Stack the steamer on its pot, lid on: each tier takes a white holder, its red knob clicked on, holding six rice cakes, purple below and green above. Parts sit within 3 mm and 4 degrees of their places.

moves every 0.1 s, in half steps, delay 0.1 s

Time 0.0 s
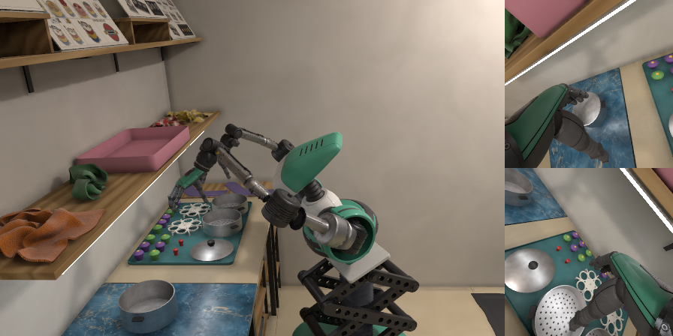C518 R447648685501600500404501471096t515488623i521606624m504606625r487607622l472604602e527638742 L434636592500600501596499530096t515512623i521394624m504394625r487393622l472396602e512626547

hold
R508496496 L498500493499502502500
R519490490 L494504481499504504500m500501500r500501500
R531482479 L490524462499508508500t500496501i500505501m500505500r500505500l500503502
R544474472 L485554443498514512500t500495501r500506500l500504502
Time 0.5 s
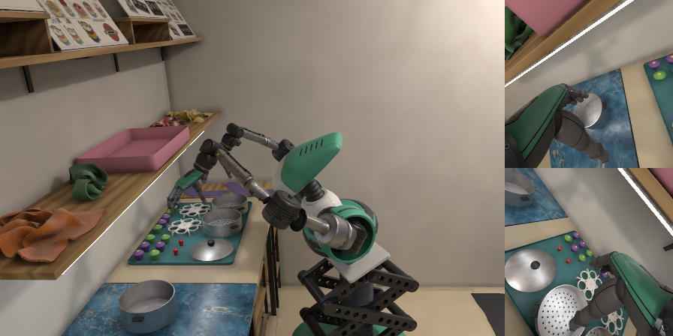C518 R450646684501600500404501471096t515488623i521606624m504606625r487607622l472604602e527638742 L432637589498600500596502528096t515512623i521395624m504394625r488394622l472396602e512627545

R544476472 L479576430496516516500t500490501i500509501m500510500r500509500l500507504
R534482478499500502500 L478586426496516516500t500487500i500512500m500512500r500512500l500508504e528556412
R519488488 L477590428496518516500t500488500i500512500m500512500r500512500
R508494496500500500500 L479590430499518515500t500489500i500511500m500512500r500512500l501508503
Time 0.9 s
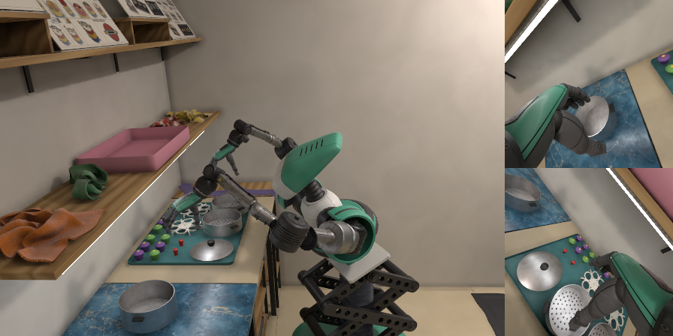C518 R458642678500600500404500471096t515488623i521606624m504606625r487607622l472604602e531636741 L428653574487599498598513516076t515499624i521408626m504407625r488407622l472404607e516637528

L479592430499516515500t500487500i500511500m500512500r500512500l501511502
R500500500 L479592430499516515500t500486500i500511500m500512500r500512500l500510501
L480592433501516515500t500489500i500511500m500512500r500512500l500511500e541556451
L482588438501514515500t500490500i500511500m500511500r500510500l500511500
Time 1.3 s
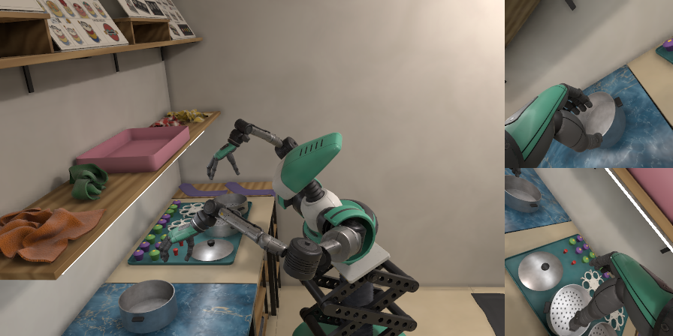C518 R458642678500600500404500471096t515488623i521606624m504606625r487607622l472604602e531635741 L422673560476597499597524503047t515484624i521422626m504422625r488422622l473417609e524651514

L486574452500510513500t500498500i500503500m500501500r500505500
L490556469500508506500t501486497i500508498m500504499r500503500l500506500
L495532483501504504500t500498500i500502500m500502500
Lt500495499i500504499
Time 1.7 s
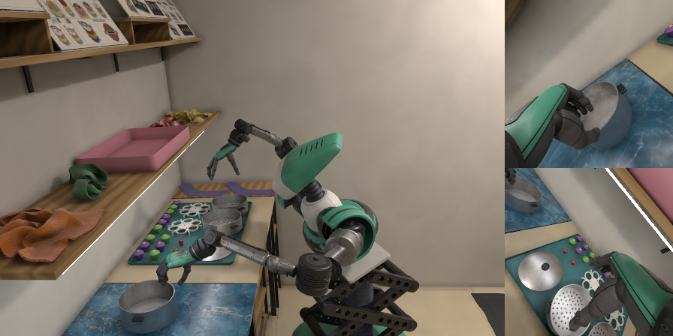C518 R458642678500600500404500471096t515488623i521606624m504606625r487607622l472604602e531635741 L419687551469595501595531496028t516473623i521431625m504429625r488429622l473427609e530661507

Lt501488497i500508499m500505499
Lt500503501i500499500m500501500
Lm500499500
Lt499509502
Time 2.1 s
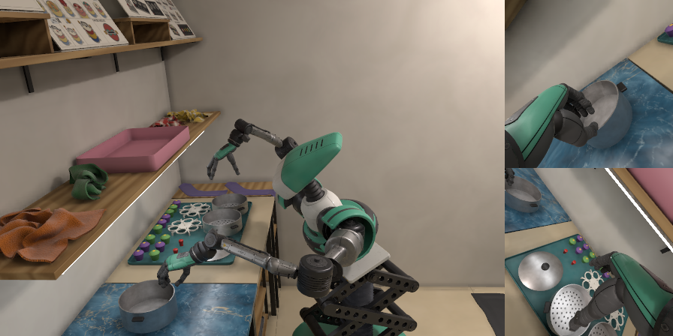C518 R458642678500600500404500471096t515488623i521606624m504606625r487607622l472604602e531635741 L419688550468595501595532496021t516469623i521435625m504432625r488430622l472428609e531662507

L499504502
L499518504501498498500
L499536504501496498500t500499500i500502500m500502500r500502500l500502500
L499546504t500495499i500501500m500501500
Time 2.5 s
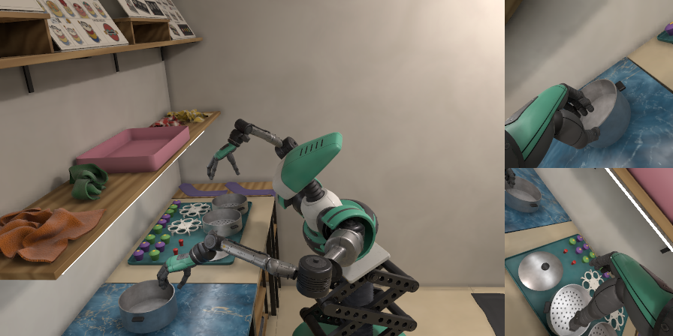C518 R458642678500600500404500471096t515488623i521606624m504606625r487607622l472604602e531635741 L419691551469595501595531498030t515475624i521431625m504430625r488430622l472428609e531662507

L501548503500498500500t500497500m500502500r500503500l500502500e500512500
L504542501t500496499i500501500l500502500
L504536501t501490498i500505499m500503499r500505500l500505500
L504524501t500497500i500504500m500505500r500505500l500505500
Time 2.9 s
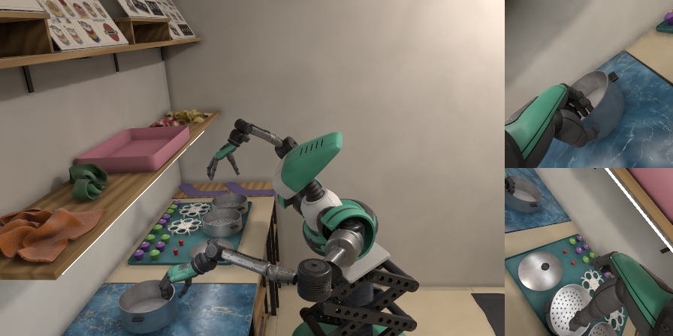C518 R458642678500600500404500471096t515488623i521606624m504606625r487607622l472604602e531635741 L419700551469595501595531499023t515471624i521433625m504433625r488433622l472431609e531665507

L502510501r500505500l500505500
Lt499501502i500502501m500504501r500505500l500505500
Lt499499501i500503501m500504501r500505500l500505500
Lt500497500i500504500m500505500r500505500l500505500
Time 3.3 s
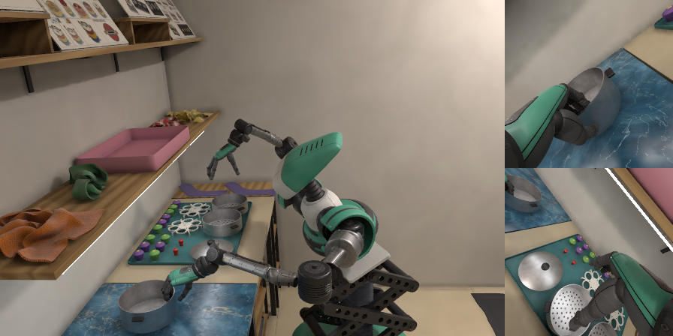C518 R458642678500600500404500471096t515488623i521606624m504606625r487607622l472604602e531635741 L420703551469595501595531499016t515468624i521437625m504438625r488440622l472438609e531667507

Lt500495500i500506500m500506500r500505500l500505500
Lt500495500i500506500m500506500r500505500l501500500
Lt500496500i500505500m500506500r500505500
Lt500495500i500506500m500506500r500504500
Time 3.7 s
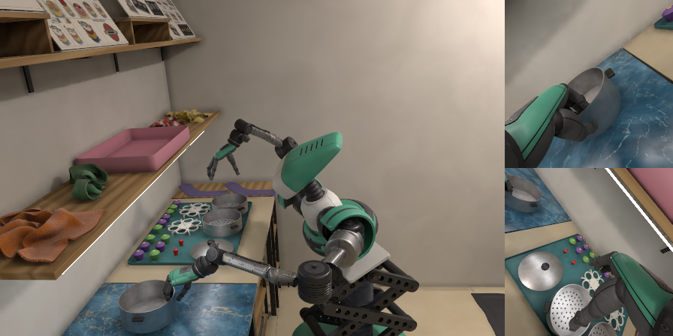C518 R458642678500600500404500471096t515488623i521606624m504606625r487607622l472604602e531635741 L419703551469595501595531499004t515463625i521443626m504445626r488446622l472440610e531667507

Lt500495500i500502500r500501500
Lt500498499i500504499m500502499r500502499
L503498499t501486494i499510496m500504497r500504498l500501500
L509490499t503475488i499516493m500507495r501505498
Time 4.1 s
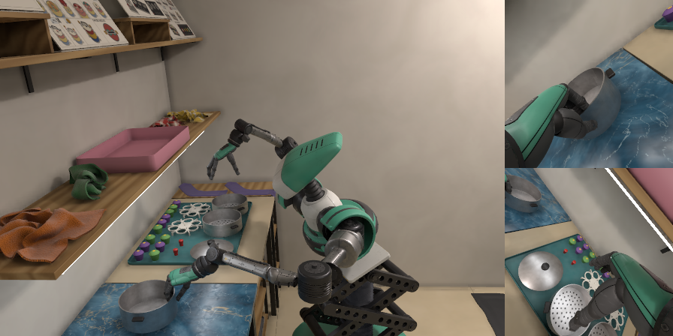C518 R458642678500600500404500471096t515488623i521606624m504606625r487607622l472604602e531635741 L419703551469595501595531499000t515461625i521444626m504448626r487447622l473440609e531666507

L518484498t504469484i499518491m501509495r501505498l500502499
L529482498i499517492r501505498
L537488497i496517492
L540494495t499469484l499500500
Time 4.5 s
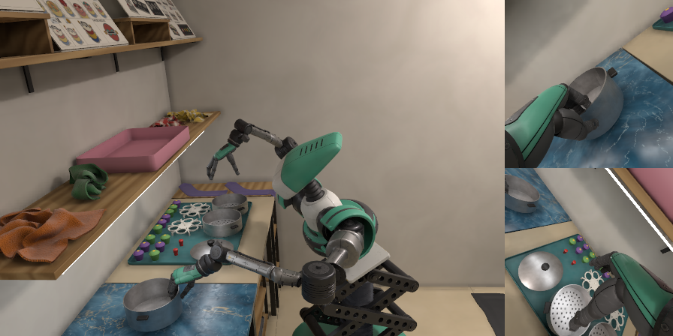C518 R458642678500600500404500471096t515488623i521606624m504606625r487607622l472604602e531635741 L424701551470595501595530499000t519461624i528447625m505450625r488448622l474440609e533666505

L536496494i493517492m500507496
L525504496
L513510500
hold
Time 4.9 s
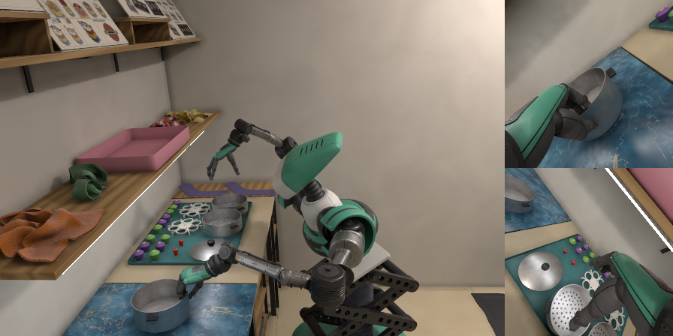C518 R458642678500600500404500471096t515488623i521606624m504606625r487607622l472604602e531635741 L430702550469595500595531499000t519460624i527447625m505450625r487448622l473440609e539667502

hold
Lt497469485i492518491m500506497r501505498l500501500
hold
hold
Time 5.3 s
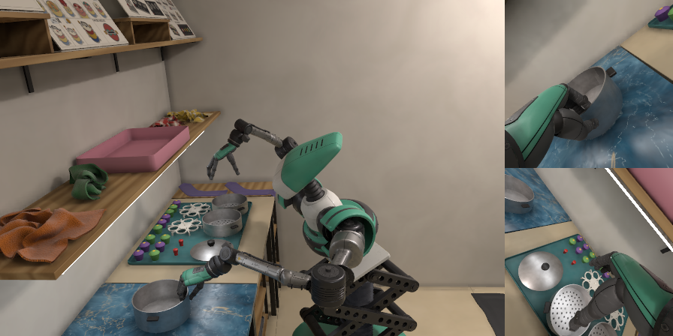C518 R458642678500600500404500471096t515488623i521606624m504606625r487607622l472604602e531635741 L430703550469595500595531499000t519460624i524447625m504450625r488448622l473440609e540667502

Li497518492r501506497l502501500
hold
hold
Lt499479491i501512495m500506497r501504498l499500500
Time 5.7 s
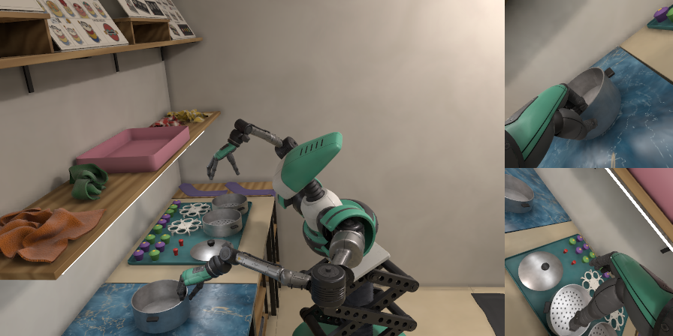C518 R458642678500600500404500471096t515488623i521606624m504606625r487607622l472604602e531635741 L430703550469595501595531498000t517459624i518447625m504449625r488448622l474441609e540667502

L501498498501498503500t499494498i501503499m500502499r500501500l499500500
Lt500501500i501499500m500499500r500499500l500499500
Lt500501500i500498500m500498500r500498500l500498500
Lt500501500i500498500m500498500r500498500l500497500
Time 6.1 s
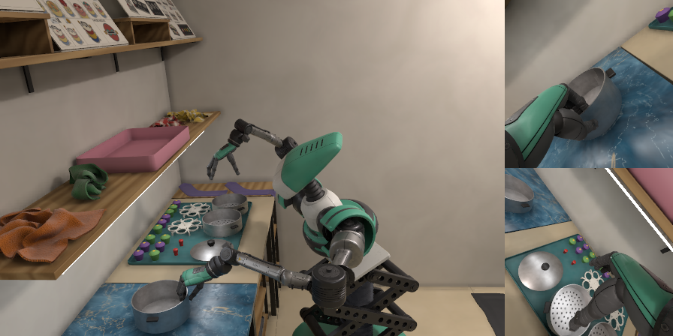C518 R458642678500600500404500471096t515488623i521606624m504606625r487607622l472604602e531635741 L430702550468595501595532499000t518462624i520446625m504448626r488447622l474440609e540667502

Lt500501500i500497500m500497500r500497500l500497500
Lt499505499i500494500m500492500r500492500l500494500
L502496501t498512500i500489500m500489500r500486500l499489500
L502482501i501490500m500489500r500489499l499491500
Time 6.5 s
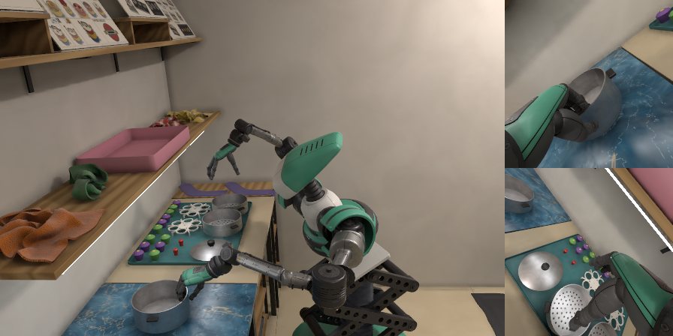C518 R458642678500600500404500471096t515488623i521606624m504606625r487607622l472604602e531635741 L430702550468595501595532499008t517465624i520441625m504442625r488441622l474435609e540667502

L500462500t498507500i501494500l499496500e497480501
L500438500t499502500l500501500e497470501
L500422500l500502500
L502430501m500499500
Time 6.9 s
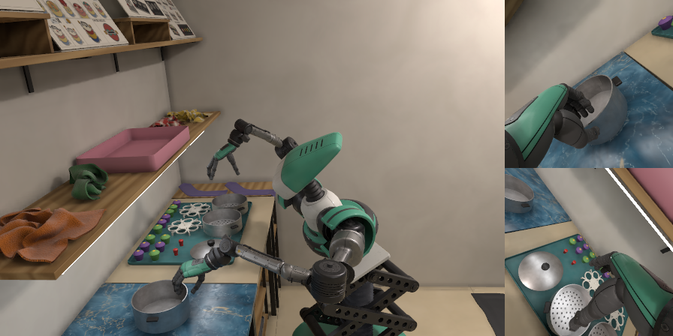C518 R458642678500600500404500471096t515488623i521606624m504606625r487607622l472604602e531635741 L430693550468595501595532499026t515474624i521433625m504433625r488432621l473429609e540664502

L502452501
L501476498
hold
hold
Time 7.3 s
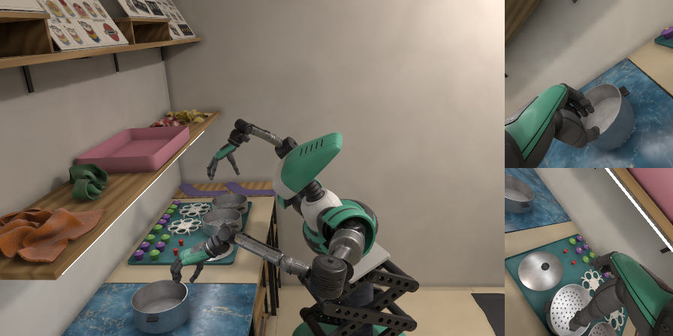C518 R458642678500600500404500471096t515488623i521606624m504606625r487607622l472604602e531635741 L431684550468595501595532499026t515474624i521433625m504432625r488432621l473430609e539660502

hold
hold
hold
hold
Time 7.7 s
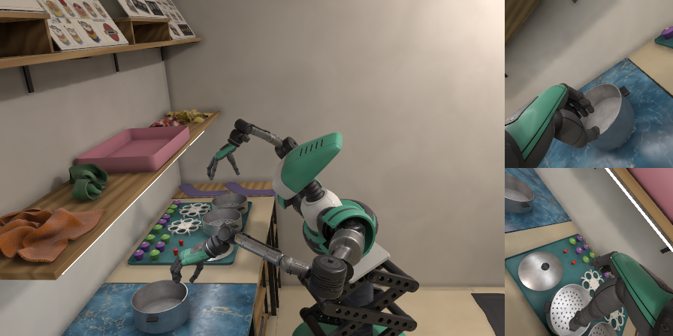C518 R458642678500600500404500471096t515488623i521606624m504606625r487607622l472604602e531635741 L431684550468595501595532499026t515474624i521433625m504432625r488432621l473430609e539660502

hold
B500499497
B500497490
B499494480
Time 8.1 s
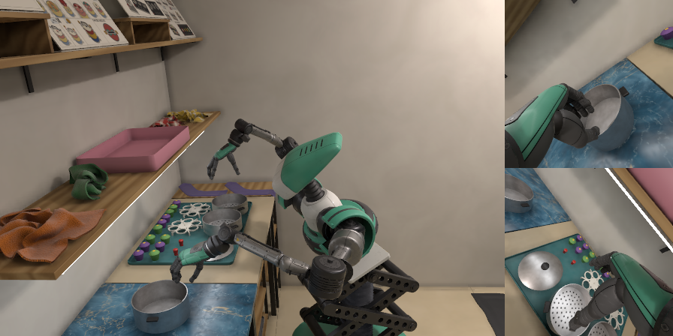C518 R458642679500600500404500472096t515488623i521606624m504606625r487607622l472604602e531635741 L430684551468595501595532499026t515474624i521433625m504432625r488432621l473430609e539660503

B498490468
B497487458
B497484448
B496482440
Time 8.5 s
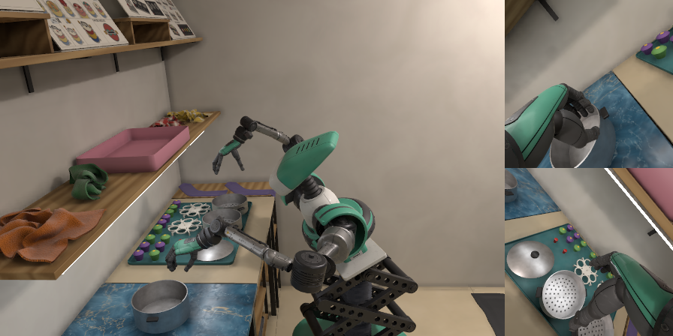C518 R464642696500600500402500482096t515488623i521606624m504606625r487607622l472604602e541635749 L422684572469595505594532489026t515474624i521433625m504432625r488432621l473430609e527660511

B496480433
B495478427
B495476423
B495476421
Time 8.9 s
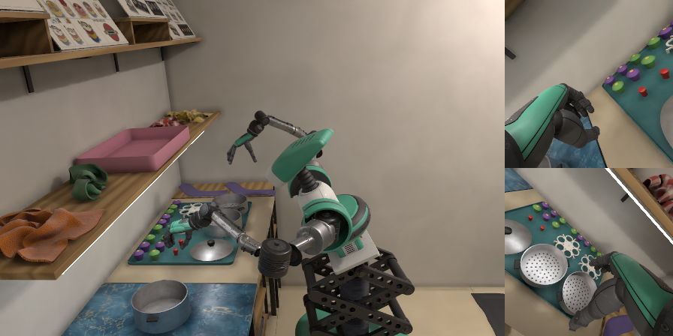C518 R479642728500600500400500502096t515488623i521606624m504606625r487607622l472604602e564635764 L413684615470595511590532470026t515474624i521433625m504432625r488432621l473430609e504660533

B495476420
B495476421
B495476424
B495478428
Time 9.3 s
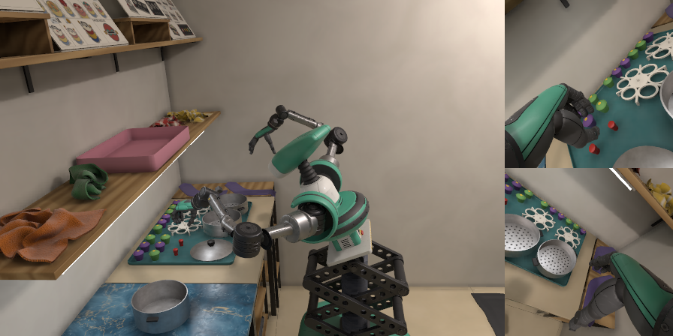C518 R504642760500600500403500526096t515488623i521606624m504606625r487607622l472604602e595635775 L413684666474595517580532450026t515474624i521433625m504432625r488432621l473430609e483660564

B496480433
B496482440
B497484449
B498487459
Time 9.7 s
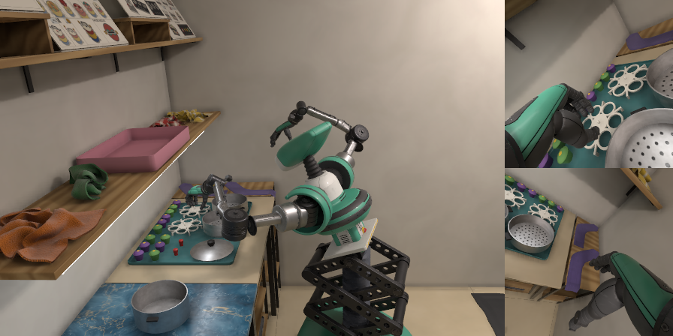C518 R530642782500600500410500544096t515488623i521606624m504606625r487607622l472604602e624635778 L423684706477595522569532435026t515474624i521433625m504432625r488432621l473430609e471660594

B499491469
B499494480
B499497491
hold
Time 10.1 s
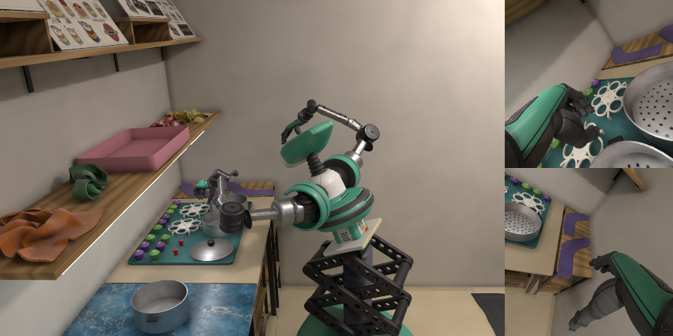C518 R542642789500600500414500551096t515488623i521606624m504606625r487607622l472604602e637635778 L429684722479595524564532430026t515474624i521433625m504432625r488432621l473430609e468660610

hold
hold
R500500500 L500500500
hold
